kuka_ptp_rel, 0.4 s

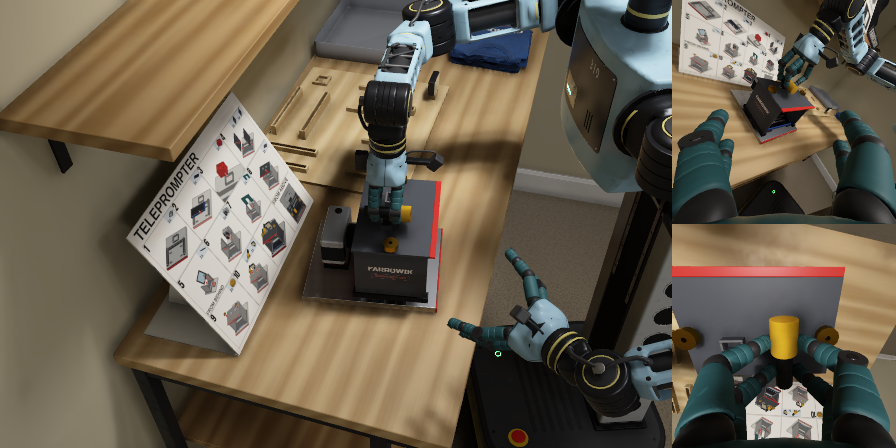R joints 81 4 -80 82 79 -96 -4, 446 62 186, 1 2 -100, 19 98 2, 21, tips 18 -18 130, 19 19 130, -19 15 130, -19 -15 130. L joints 87 123 -120 125 -13 54 -173, 312 292 214, 48 -85 -20, -68 -51 53, 112, tips 19 66 131, 19 -66 131, -19 -66 131, -19 66 131. Torso joints 703. Base. Camera 521 958 1024, 1 -72 -69, -100 3 -5

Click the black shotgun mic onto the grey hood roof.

R: PTP_REL {A1 0.80, A2 0.24, A3 0.93, A4 0.85, A5 0.64, A6 -1.16, A7 0.52}
R: GRIP(6.8)
L: PTP_REL {A1 -0.11, A2 0.37, A3 -0.05, A4 0.29, A5 -0.11, A6 0.05, A7 -0.20}
